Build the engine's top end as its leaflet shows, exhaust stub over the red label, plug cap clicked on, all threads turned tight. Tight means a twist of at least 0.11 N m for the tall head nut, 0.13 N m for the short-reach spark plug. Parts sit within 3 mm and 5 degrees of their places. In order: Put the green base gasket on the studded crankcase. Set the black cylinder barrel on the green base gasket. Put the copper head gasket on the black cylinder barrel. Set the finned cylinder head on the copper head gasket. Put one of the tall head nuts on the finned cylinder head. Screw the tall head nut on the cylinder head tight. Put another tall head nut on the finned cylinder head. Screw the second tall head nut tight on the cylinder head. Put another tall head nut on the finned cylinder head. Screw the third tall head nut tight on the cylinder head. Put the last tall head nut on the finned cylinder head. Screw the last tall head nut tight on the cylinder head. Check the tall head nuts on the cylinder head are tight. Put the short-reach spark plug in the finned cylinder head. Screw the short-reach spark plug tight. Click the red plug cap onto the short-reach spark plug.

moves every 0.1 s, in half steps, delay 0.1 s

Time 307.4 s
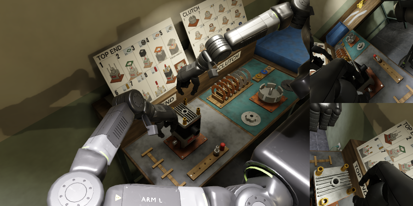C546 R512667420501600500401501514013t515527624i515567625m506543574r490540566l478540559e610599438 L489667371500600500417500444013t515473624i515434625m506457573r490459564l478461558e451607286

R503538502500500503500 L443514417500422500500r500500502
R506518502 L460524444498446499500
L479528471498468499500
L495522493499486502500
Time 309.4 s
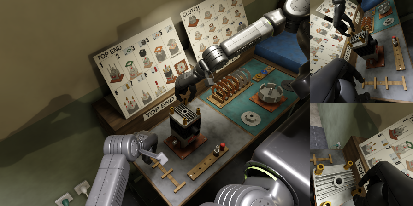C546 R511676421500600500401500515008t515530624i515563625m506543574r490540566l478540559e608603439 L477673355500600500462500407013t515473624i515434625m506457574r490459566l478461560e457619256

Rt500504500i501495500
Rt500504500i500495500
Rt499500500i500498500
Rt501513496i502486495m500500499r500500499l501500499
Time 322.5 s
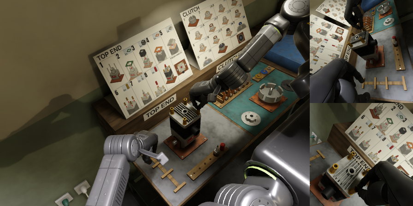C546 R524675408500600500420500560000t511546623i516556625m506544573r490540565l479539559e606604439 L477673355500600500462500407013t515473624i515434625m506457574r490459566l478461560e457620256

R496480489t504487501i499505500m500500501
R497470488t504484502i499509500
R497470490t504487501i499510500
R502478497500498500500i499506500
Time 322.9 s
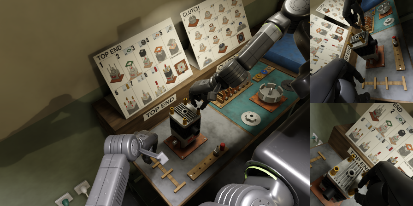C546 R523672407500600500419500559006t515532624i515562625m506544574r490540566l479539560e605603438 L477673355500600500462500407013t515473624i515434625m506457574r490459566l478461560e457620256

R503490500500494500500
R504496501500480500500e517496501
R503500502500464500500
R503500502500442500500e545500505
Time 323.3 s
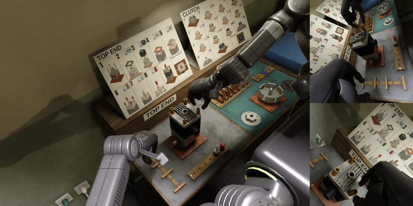C546 R523670406500600500415500553013t515527624i515566625m506544574r490540566l479539560e607601438 L477673354500600500462500407013t515473624i515434625m506457574r490459566l478461560e457620256

R503500500500424500500
R501496498500412500500e545506505
R501498498500412500500
R500496500499416502500
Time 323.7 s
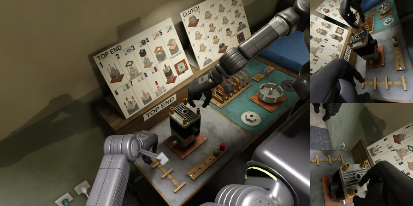C546 R523670406501600500400501506013t515527624i515566625m506544574r490540566l479539560e615602439 L477673355500600500462500407013t515473624i515434625m506457574r490459566l478461560e457620256

R501498498499420502500e507550513
R501498498500438503500
hold
R503498500500488500500
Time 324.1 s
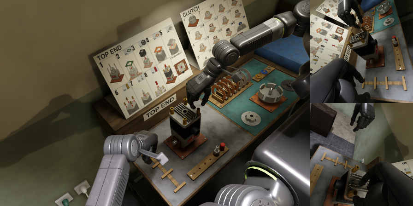C546 R523670406500600500408500462013t515527624i515566625m506544574r490540566l479539560e618609441 L477673355500600500462500407013t515473624i515434625m506457574r490459566l478461560e457620256

hold
R504498498
hold
R503500500500502500500
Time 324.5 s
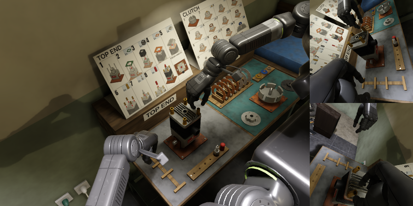C546 R523670406500600500409500459013t515527624i515566625m506544574r490540566l479539560e617610441 L477673355500600500462500407013t515473624i515434625m506457574r490459566l478461560e457619256

R502504501500508500500
R502508501500518500500
R503512500502536501500
R504514498502550501500
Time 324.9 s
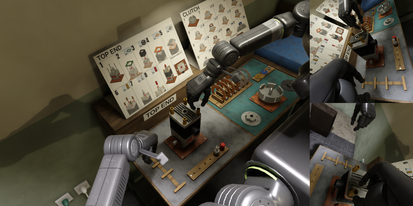C546 R523671406500600499406500467013t515527624i515566625m506544574r490540566l479539560e617610441 L477673355500600500462500407013t515473624i515434625m506457574r490459566l478461560e457619256

R504516498502556501500
R503516500500556500500
R502514501500544500500
R502510501500530500500
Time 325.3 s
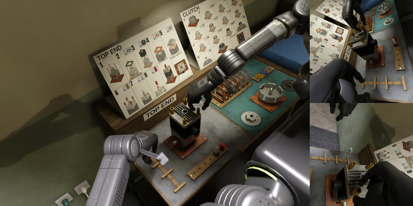C546 R523675406500600500400500501013t515527624i515566625m506544574r490540566l479539560e616606441 L477673354500600500462500407013t515473624i515434625m506457574r490459566l478461560e457619256

R502506501500516500500
hold
R503498500
hold
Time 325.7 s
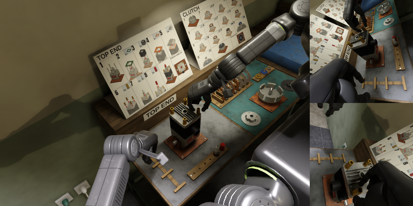C546 R523676406500600500401500511013t515527624i515566625m506544574r490540566l479539560e614607441 L477673355500600500462500407013t515473624i515434625m506457574r490459566l478461560e457619256

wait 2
Rt500504500i500498500
Rt500506500i500497500
Ri500496500
Rt500505500i500496500
Rt500504500i500496500
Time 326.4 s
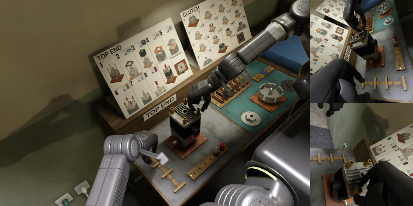C546 R523676406501600500401500511007t515532624i515563625m506544574r490540566l479539560e614607441 L477673355500600500462500407013t515473624i515434625m506457574r490459566l478461560e457619256

Rt500504500i500496500
Rt500499500i500496500
Rt500502500i500499500
Rt502517494i503486494m500500498r500500499l500501498
Rt503530487i505474487m500500497r500500497l500500497
R503498500500502500500t505537480i507467481m500500497l501500497
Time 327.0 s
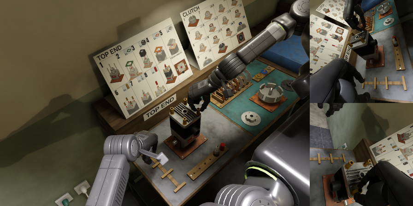C546 R523676406501600500401500511002t515535625i516558625m506544574r490540566l479539559e614607441 L477673355500600500462500407013t515473624i515434625m506457574r490459566l478461560e457619256

R502498501499510502500t505536481i506468482m500500497r500500497l501501497
R502496501500518500500m500500497r500500497l501501497
R502496504500528500500m500500497
R502498504502534501500m500500497r500500497l500500498
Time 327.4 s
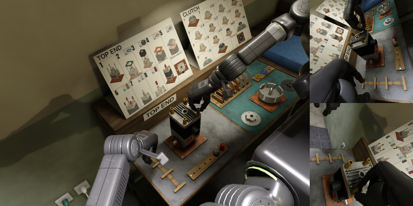C546 R523676406500600500401500516000t515537624i516558625m506544570r490540562l479540555e614607441 L477673355500600500462500407013t515473624i515434625m506457574r490459566l478461560e457619256

R503498505502536501500
R505498507500532500500m500500497r500501497l500500498
R504498508500528500500
R504496508500522500500t508535482m500500497l500501498
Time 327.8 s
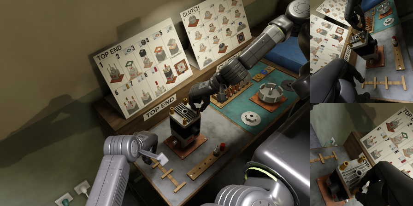C546 R523676406500600500407500537000t513537624i517558625m506544567r490540559l479540553e611607440 L477673354500600500463500407013t515473624i515434625m506457574r490459566l478461560e457619256

hold
Rt509535482i506468482m500501498r500501499l500501499
hold
hold
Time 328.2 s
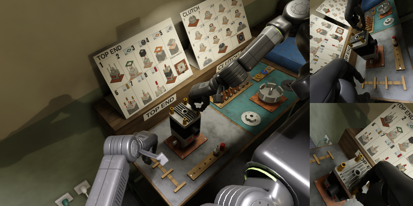C546 R523676406500600500411500545000t512537624i517557625m506544564r490541557l478541551e609607440 L477673354500600500462500407013t515473624i515434625m506457574r490459566l478461560e457619257

R502498504t507526489i503476489 L507496513
R502498501t502508498i501493498 L512494530500502500500
R502496501t500499500i499501500 L523490558500508500500
R502494501t500499500 L530488582500514500500
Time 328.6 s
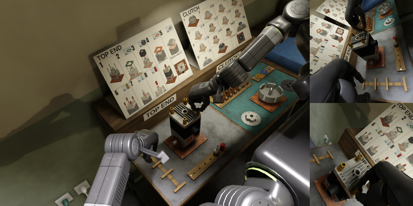C546 R523676406500600500411500545000t512536624i518558625m506545563r490541557l478541551e609607440 L478672357500600500462500407013t515473624i515434625m506457574r490459566l478461560e456618259

R502486501t500498500i499501500e495486493 L536484600500520500500
R503476502i500502499e507476495 L540482608500524500500
R518456506500494500500t501493500i500506500m500500502r500499502l500499501 L543480610502526501500
R537444514500488500500t502493500i499507500m500497504r500499504l500499503 L543480610502526501500
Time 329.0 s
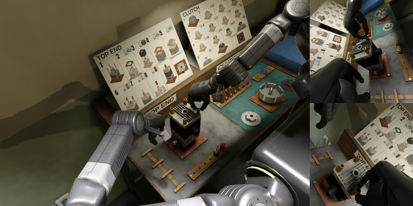C546 R523674407500600500411500545004t512533624i517560625m506545563r490541557l478541551e608605440 L484670374500600499452500412013t515473624i515434625m506457574r490459566l478461560e452609280

R572454528500476500500t503495500i499504501m500499504 L543480610502526501500
R599478542500466500500i499501500m500499507r500500506l501499506 L543482610500526500500e514496628
R616498553500458500500m500500503 L545486611501524498500e523500627
R618504554500454500500m500500502r500500504 L543494605502522501500
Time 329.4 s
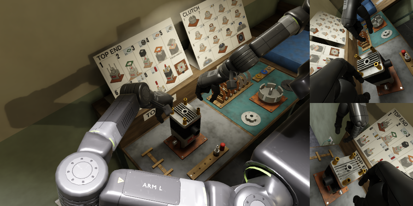C546 R534666411500600500406500533013t514527624i516566625m506543568r490540561l478540555e627604439 L491667395500600499437500422013t515473624i515434625m506457574r490459566l478461560e452606305

R617506551500452500500m500500502l500500502 L530522572502514501500
R614506549500452500500r500500502 L514550534502508501500
R607510545500458500500m500500502 L501554506
R593514540501466498500m500500502 L495536496
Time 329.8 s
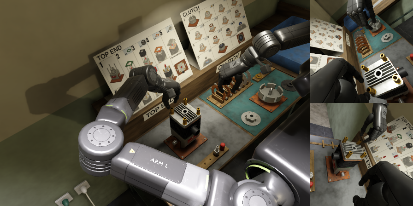C546 R556668422499600500400499504012t515527624i516566625m506543571r490540565l479539559e658614432 L498671410500600499429499429013t515473624i515434625m506457574r490459566l478461560e456609322

R561524525501476498500m500500502 L497516495
R533530513501484498500m500501502
R510524503
hold
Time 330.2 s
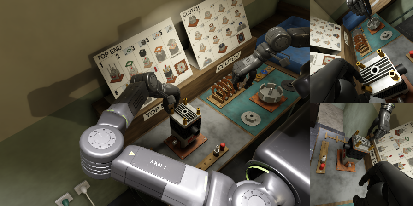C546 R569672428499600500401499486012t515527624i516566625m506543574r490540566l479539559e670622425 L497675410500600500429500430013t515473624i515434625m506457574r490459566l478461560e456612322

hold
hold
hold
hold
L498498496
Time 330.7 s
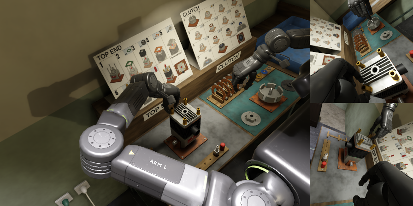C546 R570673428500600500401500485013t515527624i516566625m506544574r490540566l479539559e670622425 L497676410500600500429500430013t515473624i515434625m506457574r490459566l478461560e456612322

R498496493 L497498495
R496496492
hold
hold
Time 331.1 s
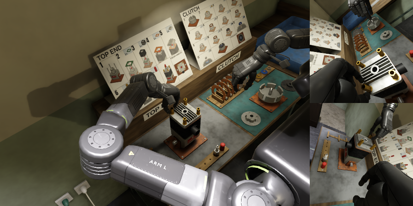C546 R569673428500600500401500485013t515527624i516566625m506544574r490540566l479539559e670622425 L497676410500600500429500430013t515473624i515434625m506457574r490459566l478461560e455612322

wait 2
Rt500498501i500504501m500500502
Rt500488502i500515502m499502515
Rt500474502i501526502m498519539
R500498497t500468499i505529499m497548546
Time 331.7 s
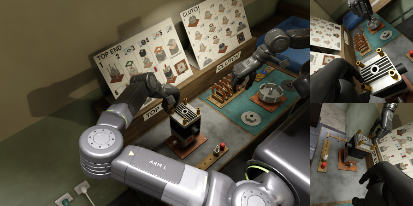C546 R569673428500600500401500485025t515520626i516576627m506544584r490540566l479539559e670622425 L497676410500600500429500430013t515473624i515434625m506457574r490459566l478461560e455612322

Rt501473496i507524497m499557533
Ri507514497m502539511
Rm503521500
Rm502508499
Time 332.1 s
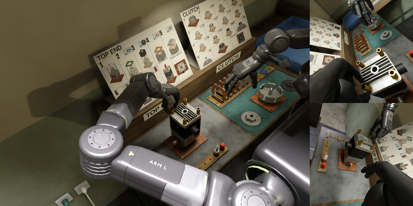C546 R569673428500600500401500485096t515489623i523605624m505600626r490540566l479539559e670622425 L497676410500600500429500430013t515473624i515434625m506457574r490459566l478461560e455612322

hold
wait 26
Lt499495500i500505500
hold
Lt500495500i500505500
